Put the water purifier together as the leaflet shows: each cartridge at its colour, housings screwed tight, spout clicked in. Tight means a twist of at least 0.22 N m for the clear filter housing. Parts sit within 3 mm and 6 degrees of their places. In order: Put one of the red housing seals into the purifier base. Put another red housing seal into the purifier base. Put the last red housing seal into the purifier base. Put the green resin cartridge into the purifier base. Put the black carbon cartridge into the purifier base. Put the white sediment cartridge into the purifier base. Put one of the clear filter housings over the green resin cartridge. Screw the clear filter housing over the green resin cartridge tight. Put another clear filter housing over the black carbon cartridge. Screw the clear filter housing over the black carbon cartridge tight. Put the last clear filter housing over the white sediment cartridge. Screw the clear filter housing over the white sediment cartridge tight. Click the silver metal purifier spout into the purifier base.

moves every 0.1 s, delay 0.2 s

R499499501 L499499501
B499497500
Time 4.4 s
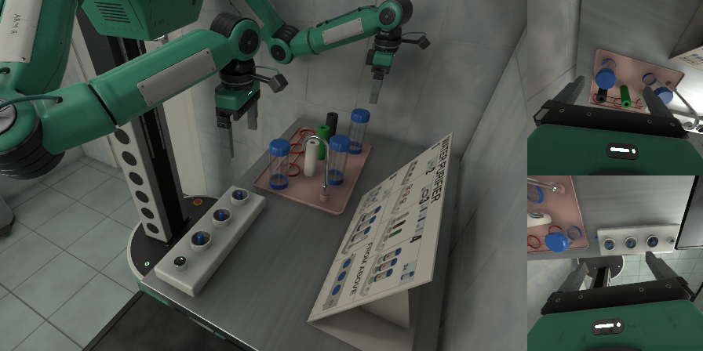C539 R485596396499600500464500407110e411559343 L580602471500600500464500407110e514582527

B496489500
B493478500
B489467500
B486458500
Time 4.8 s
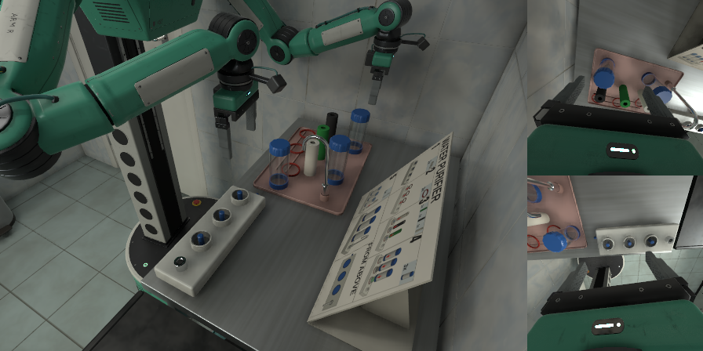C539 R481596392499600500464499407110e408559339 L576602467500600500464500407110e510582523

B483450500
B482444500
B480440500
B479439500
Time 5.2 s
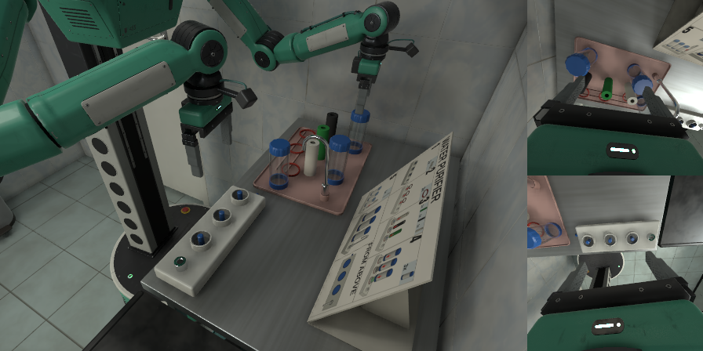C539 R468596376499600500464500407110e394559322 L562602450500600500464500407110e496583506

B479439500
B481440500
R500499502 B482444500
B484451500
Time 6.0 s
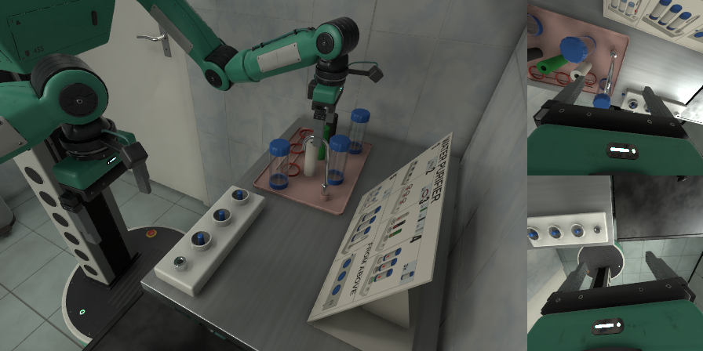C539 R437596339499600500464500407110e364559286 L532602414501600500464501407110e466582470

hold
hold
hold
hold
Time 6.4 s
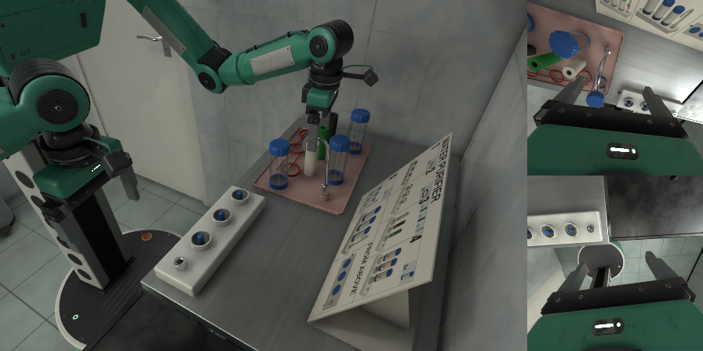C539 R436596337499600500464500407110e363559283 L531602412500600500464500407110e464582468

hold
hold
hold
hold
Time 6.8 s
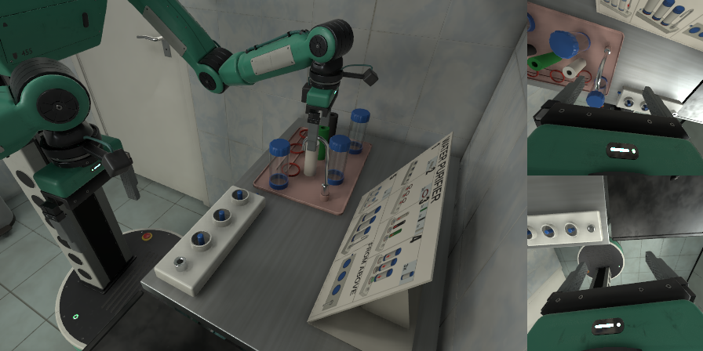C539 R436596337499600500464500407110e362559283 L530602411501600500464500407110e464582467

hold
R496499487 L499485505e522485524
R493499472 L498473511e534474542
R491498462 L497480529e525480548
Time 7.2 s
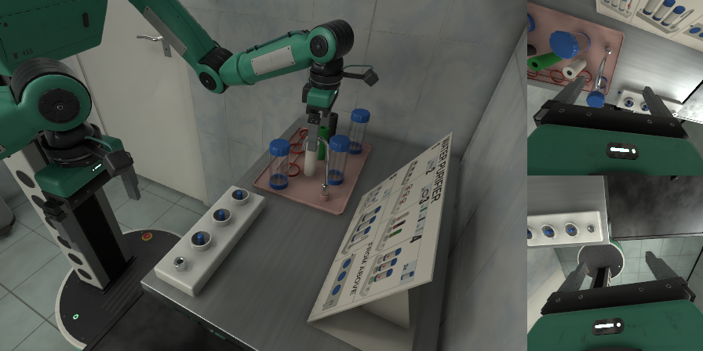C539 R435596334499600500464500407110e360558282 L530600412501600500463500407110e468580471

R490498458 L495494542e509492550
R490498455 L495508548e503495556
R490498454 L495518548500500501466e501491561
R490499454 L495524548e500487561
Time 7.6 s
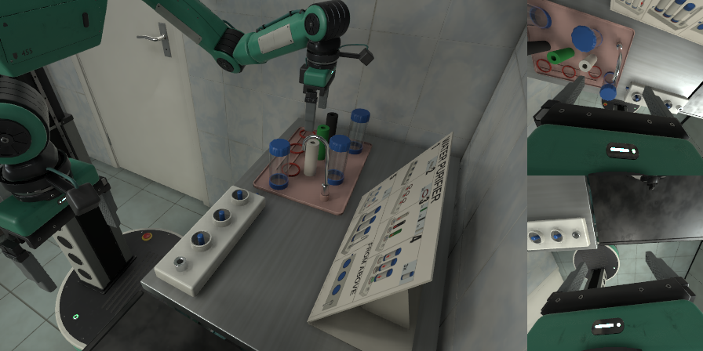C539 R432596316499600501464500407110e347547277 L529596427501600500463501407110e473575494

R491499455 L495524547e497484558
R492499461 L495525546e491489550
R493498469 L495525545
R495499483 L494525545
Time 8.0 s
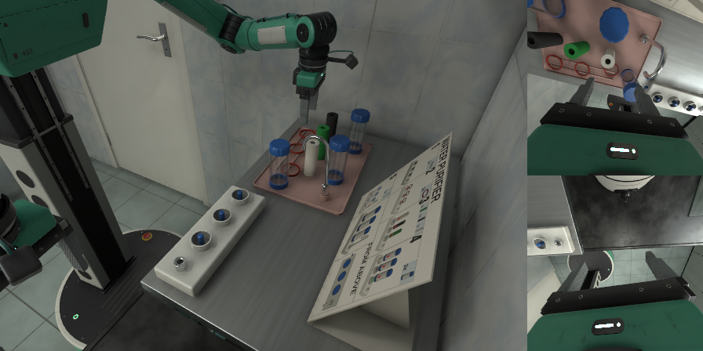C539 R428596297499600501464500407110e338537275 L527607447501600501463501407076e471570520

R498499495 L495526544
L496529543
L496532540499499500500
L496537534
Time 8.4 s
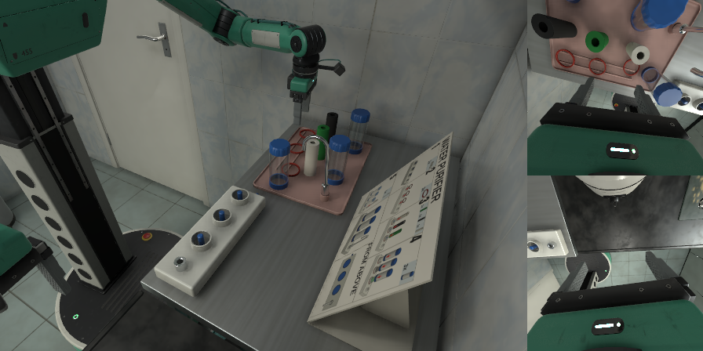C539 R427596292499600501464500407110e336535274 L525619465500600500463500407076e462570535

L496540528500500500500
L497537518
L498530510
L499517504
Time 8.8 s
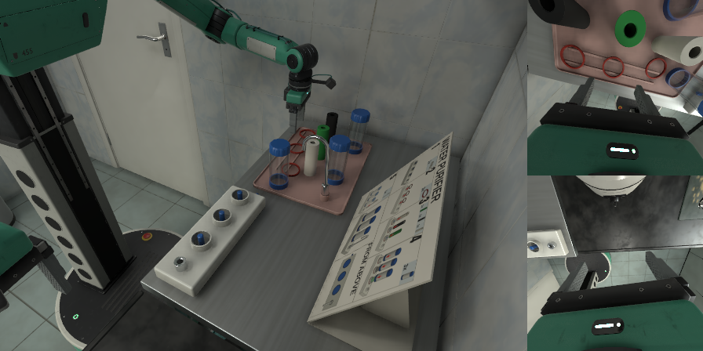C539 R427596292499600500464500407110e336535274 L523636477500600500464500407076e456571541

hold
hold
hold
hold
hold
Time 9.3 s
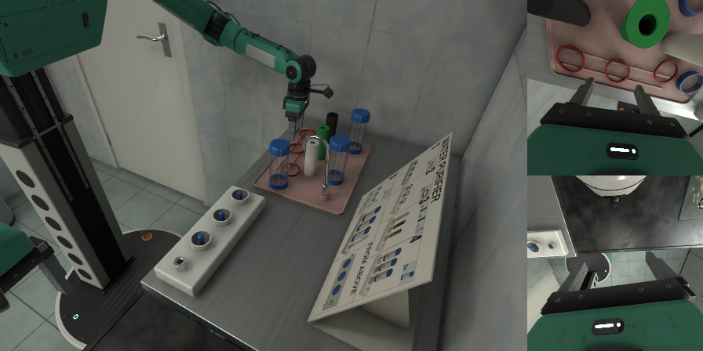C539 R428596292499600500464500407110e336535274 L523640478500600500464500407076e455573540

hold
R498498501 L499498500
hold
L499499501
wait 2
L501509498
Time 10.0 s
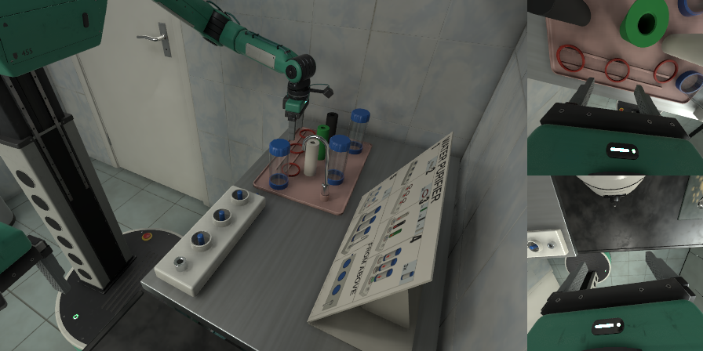C539 R427596292499600500464500407110e336535274 L523640478500600500464500407076e455572540

L503519497
L503525496
L503527498
L501524499
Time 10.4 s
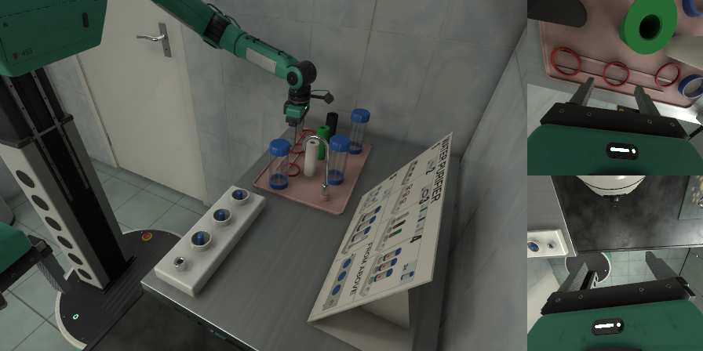C539 R427596292499600500464500407110e336535274 L525647477500600500464500407076e455575537

L499517500
L499508501
hold
hold
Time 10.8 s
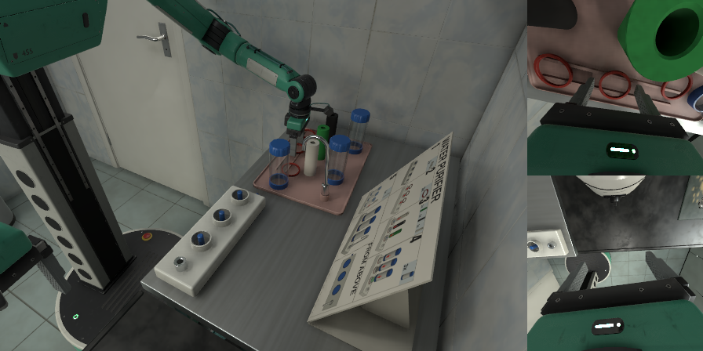C539 R427596292499600500464500407110e336535274 L525655476500600500464500407076e454578534

L499499500500500500474
hold
hold
hold
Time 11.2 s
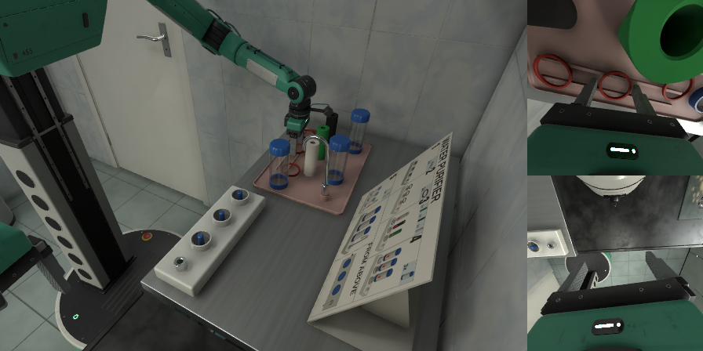C539 R427596292499600500464500407110e336535274 L525655476500600500464500407058e454578534

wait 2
L497484499
L494469496
L484464487
L473469477
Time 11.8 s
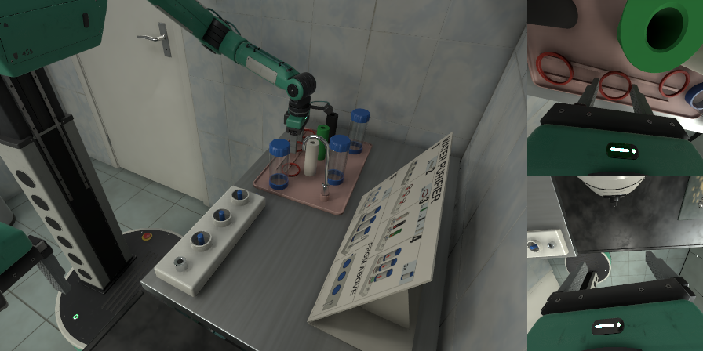C539 R427596292499600500464500407110e336535274 L524648475500600500464500407058e454576536

L466477471
L462486467e498505495
L460493465e497509490
L461496465
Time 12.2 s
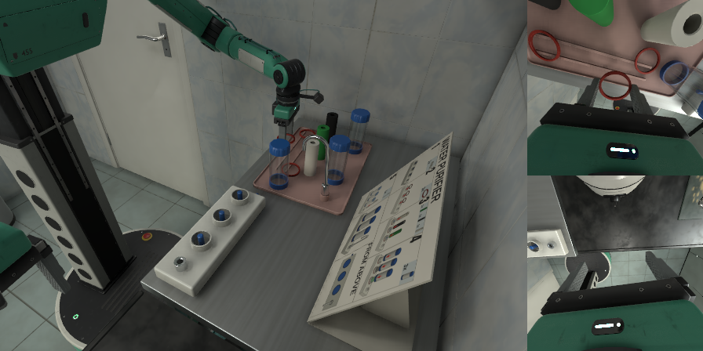C539 R427596292499600500464500407110e336535274 L510638463500600500464500407058e453577537

L461497465
L462496464
L463497462
L465497461
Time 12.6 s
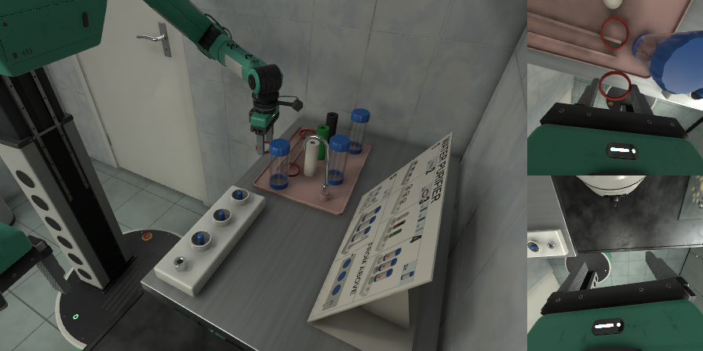C539 R427596292499600500464500407110e336535274 L494637447500600500464500407058e451583530

L468497459
L471496457
L473496455
L476497454
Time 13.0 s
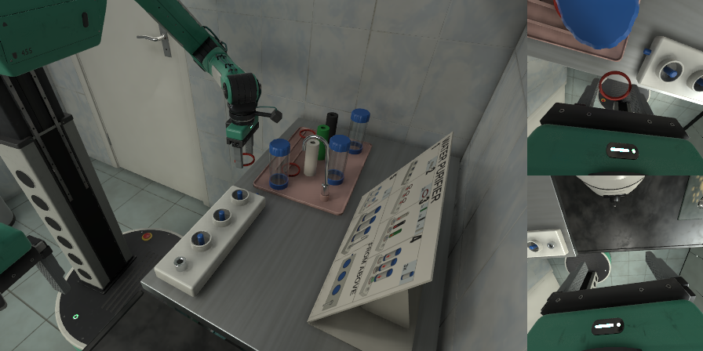C539 R427596292499600500464500407110e336535274 L479635426500600500464500407058e449590517

L479497453
L481496453
L483496452e503504452
L485496451
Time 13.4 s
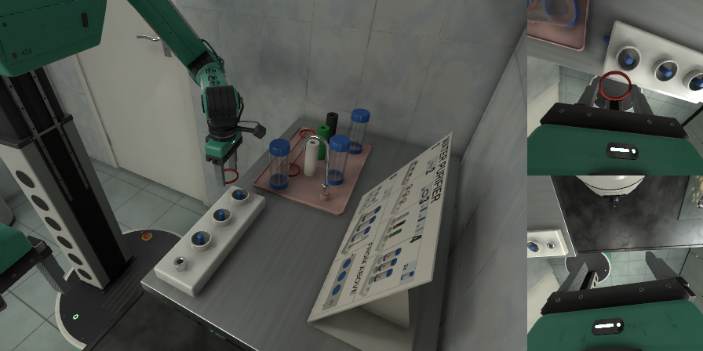C539 R427596292499600501464500407110e336535274 L471634408500600500464500407058e449595497

L487496450
L487496450
L487496450
L488498452
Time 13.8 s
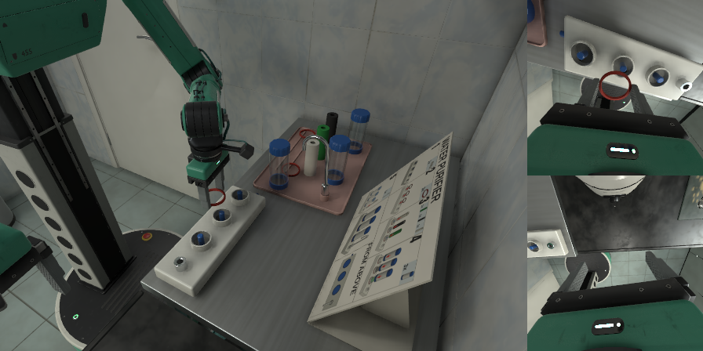C539 R427596292499600500464500407110e336535274 L466633385500600500464500407058e449595476

L490504461
L493509472
L496507486
hold
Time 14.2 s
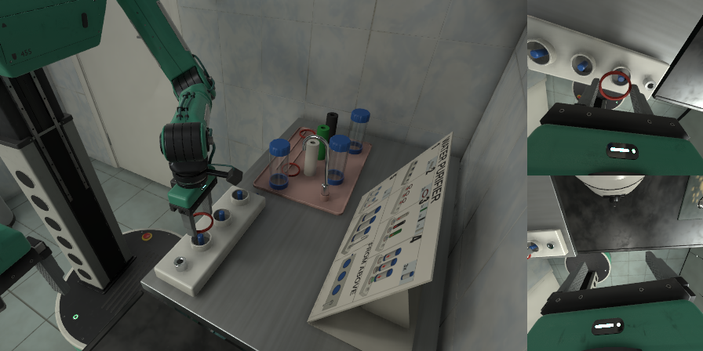C539 R427596292499600501464500407110e336535274 L462635368500600500464500407058e447593459

hold
hold
hold
hold
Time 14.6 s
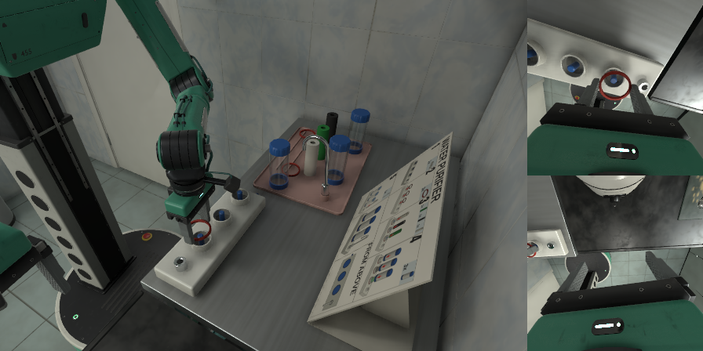C539 R427596292499600500464500407110e336535274 L461636367500600499464499407058e446593458

L501509502
L502519504
L501521504e500500501
L500517502
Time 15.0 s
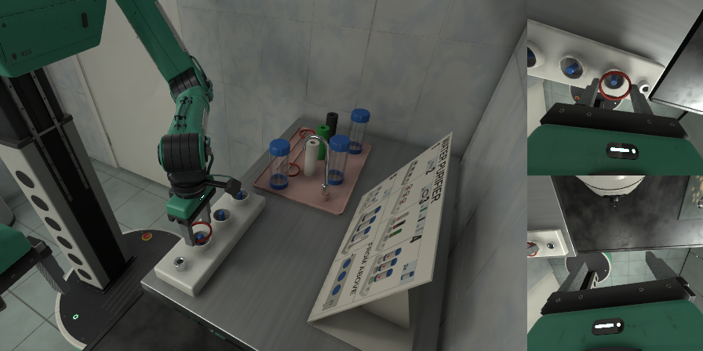C539 R427596292499600501464500407110e336535274 L462640367500600500464500407058e446594459

L500514501
L499513501
L499508501500500499500
hold
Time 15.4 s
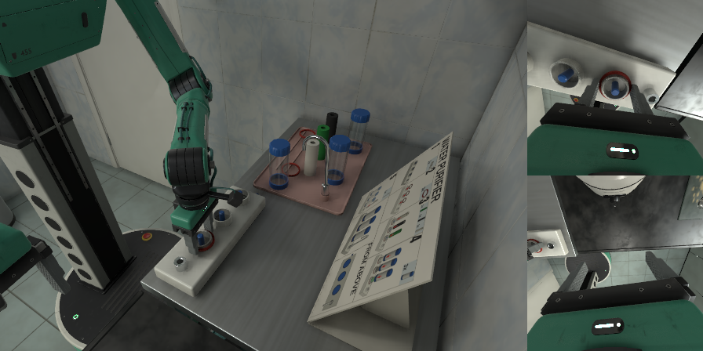C539 R427596292499600501464500407110e336535274 L462647367500600500464500407058e445594459

hold
L499500501500500500515
L499500501501500500512
hold
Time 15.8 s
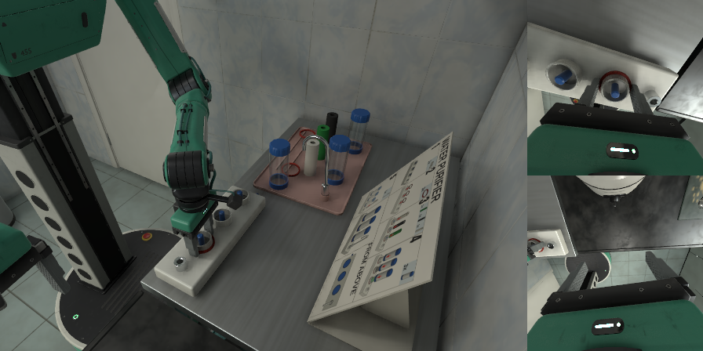C539 R427596292499600501464500407110e336535274 L462648367500600499464500407068e445594459

hold
L500501502
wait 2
L500485503500500500500
L501470507
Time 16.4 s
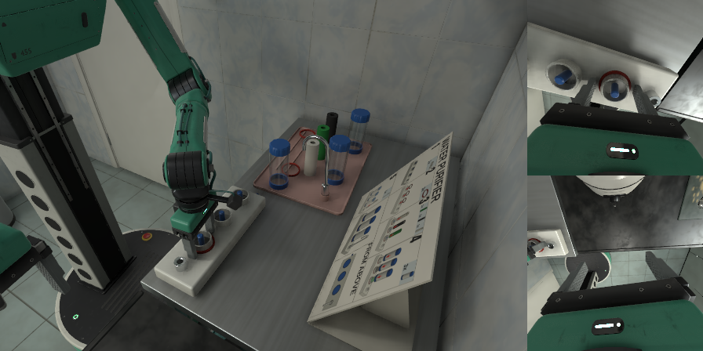C539 R427596292499600501464500407110e336535274 L462648367500600500464500407070e445594459

L505467521
L509475537
L512487548
L513496552500500501506
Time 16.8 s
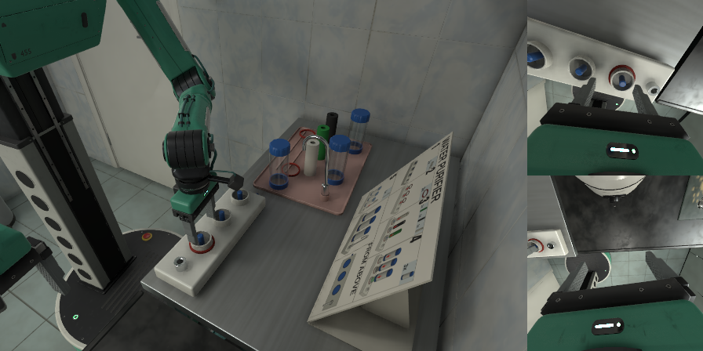C539 R427596292499600501464500407110e336535274 L464636375501600500464500407070e448595467

L514500553e508501547
L514501552
L514501552
L514502552
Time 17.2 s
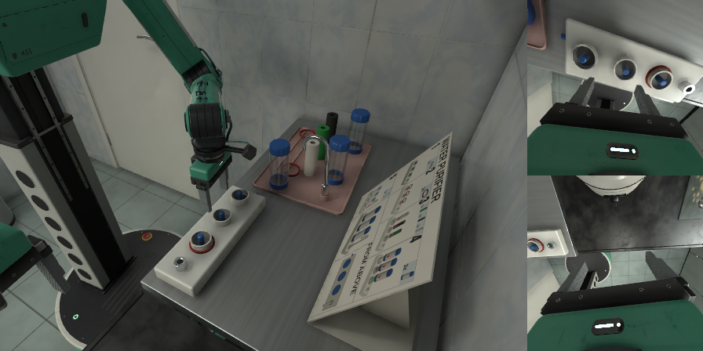C539 R427596292499600501464500407110e336535274 L471635400500600499464499407076e450596488

L515502551
L517502550
L519501550
L520501550
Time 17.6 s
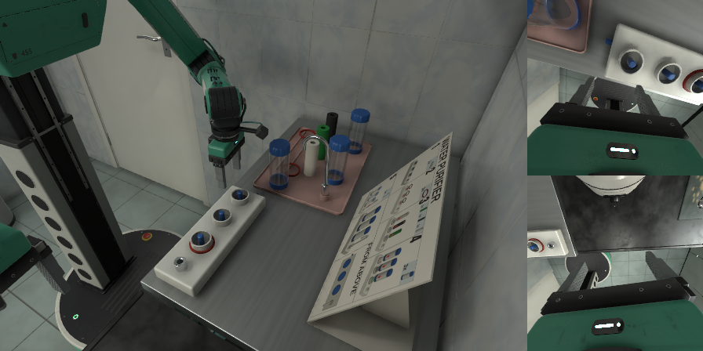C539 R427596292499600501464500407110e336535274 L477636420500600500464500407076e449593508

L522502548e502482540
L524502547
L526501547
L527501546
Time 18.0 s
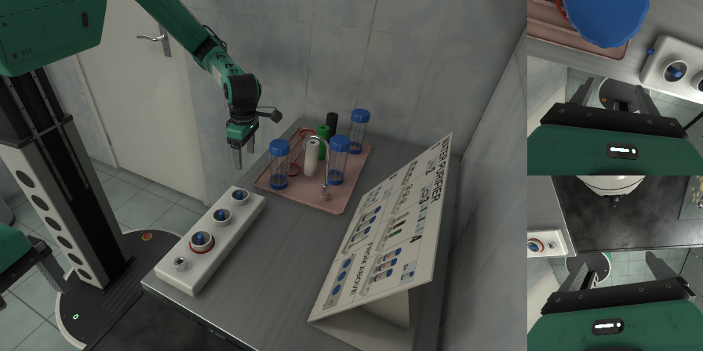C539 R427596292499600501464500407110e336535274 L486637440500600500464500407076e449586526

L530501544
L531502542
L532502541
L534501541
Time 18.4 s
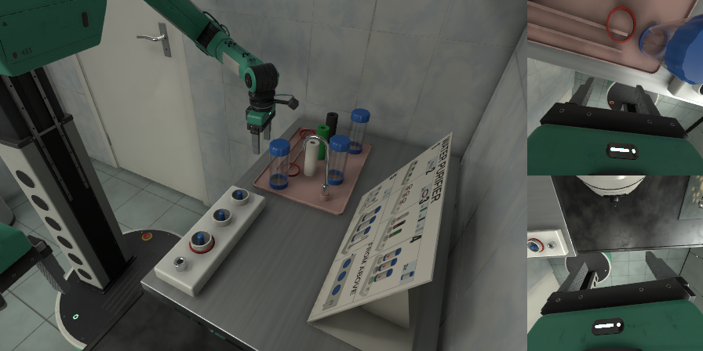C539 R427596292499600501464500407110e336535274 L499638459500600500464500407076e449578539

L535501540
L536501539
L536501538
L536500537
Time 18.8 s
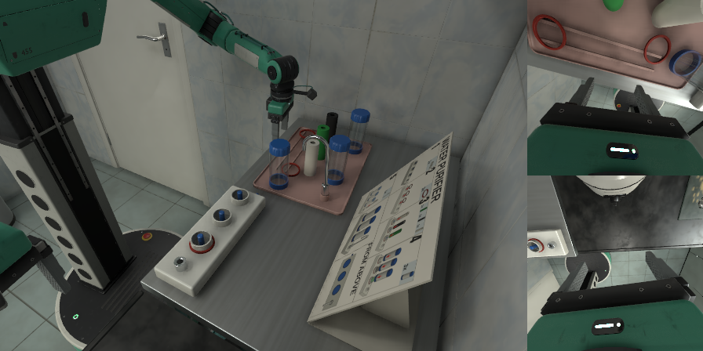C539 R427596292499600500464500407110e336535274 L514639477499600500463500407076e451572544

L536501538
L536501537
L531500532
L524500526500500499500
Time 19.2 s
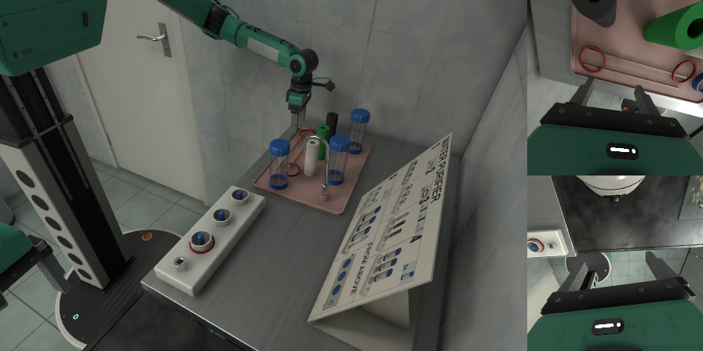C539 R427596292499600500464500407110e336535274 L530640493499600500463500407076e454568545

L513500515
hold
hold
hold
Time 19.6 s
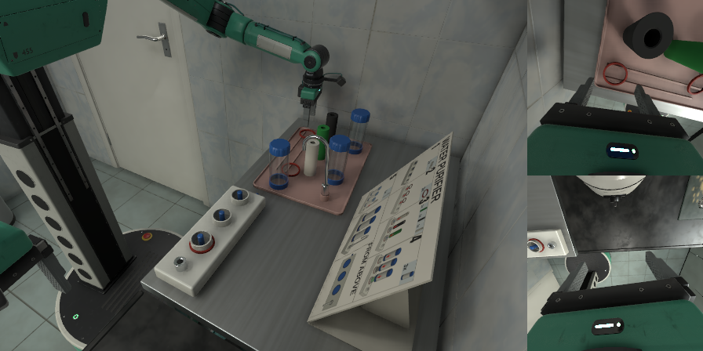C539 R427596292499600500464500407110e336535274 L537640500500600500463500407076e456567544

L499509500
L499519500
L498526500
L499527500
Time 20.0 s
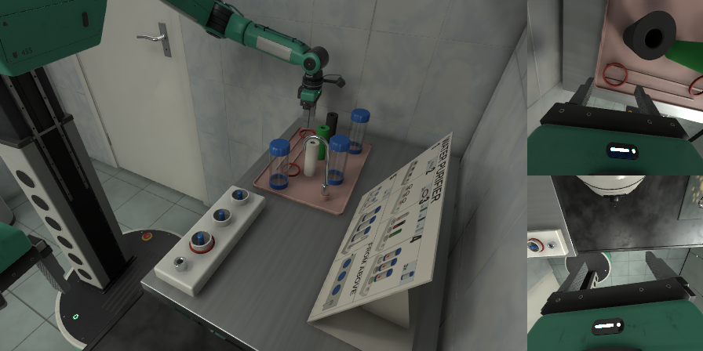C539 R427596292499600500464500407110e336535274 L537644500500600500463500407076e456568543

L499523500
L499516501
hold
L499501501
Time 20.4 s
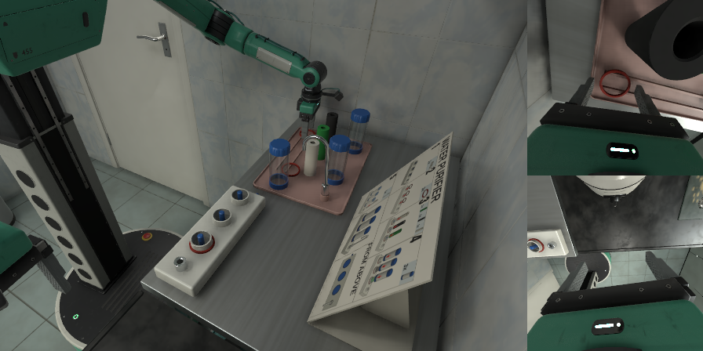C539 R427596292499600500464500407110e336535274 L537654500500600500463500407076e456572539

hold
L499500500500500500474
hold
L499499500
hold
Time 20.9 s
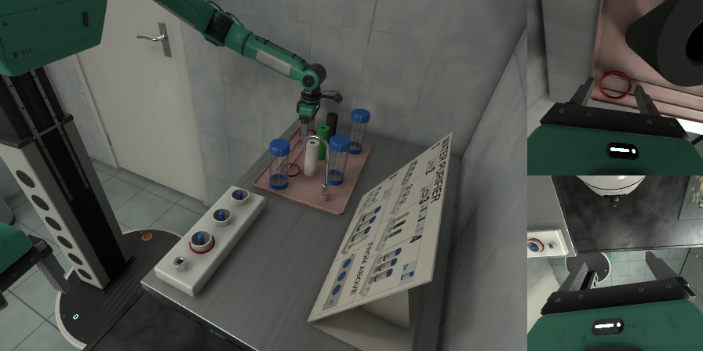C539 R427596292499600500464500407110e336535274 L537655500500600500463500407058e456572539

hold
hold
L492490494500500500490
L484482486
L473484477e493497511
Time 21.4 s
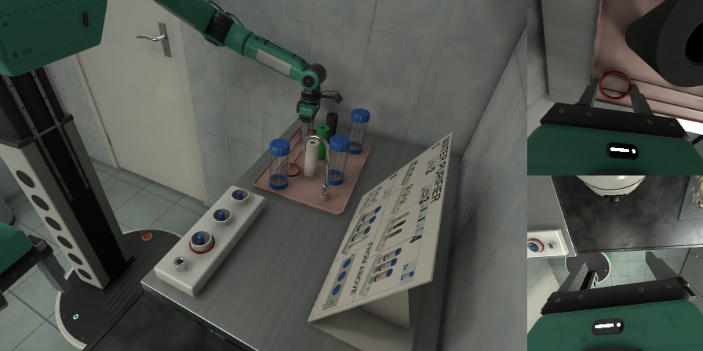C539 R427596292499600500464500407110e336535274 L536654500500600500463500407058e455572540

L465490469
L461492465
L461493464
L461493465
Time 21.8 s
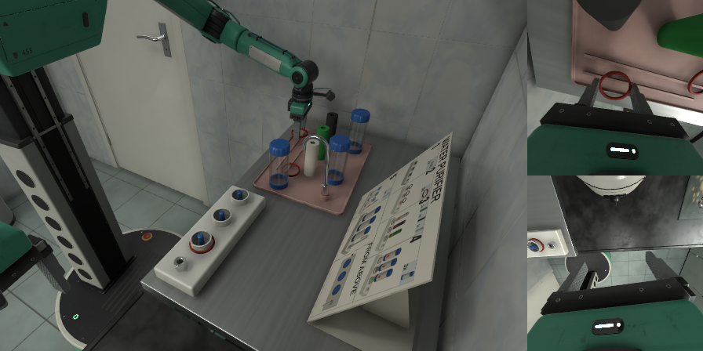C539 R427596292499600500464500407110e336535274 L522648487501600500463500407057e451572544

L462492464
L463492464
L465492463
L466493461
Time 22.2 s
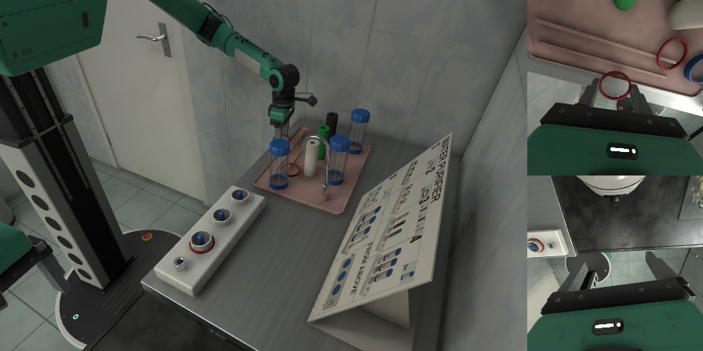C539 R427596292499600500464500407110e336535274 L508645473500600500464500407057e448576543

L468492459
L470492457
L473492456
L475492455
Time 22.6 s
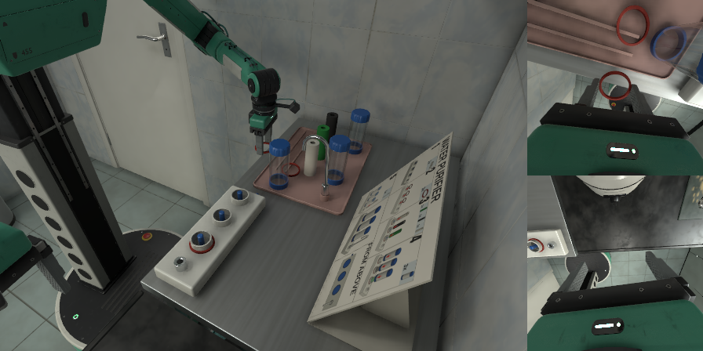C539 R427596292499600500464500407110e336535274 L494642455500600500464500407057e447583534

L478492454e507514464
L480492454
L483492453
L484492451
